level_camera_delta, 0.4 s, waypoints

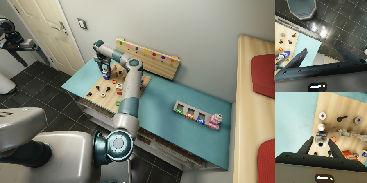R -248 802 749, 0 100 0, 93 0 -36, 68. L -637 587 602, 0 100 0, -99 0 -11, 128. Base. Camera 894, 3 82 57, 100 -4 0

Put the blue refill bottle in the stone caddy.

R500497501500500500473 L500500500500500500500 B500500500
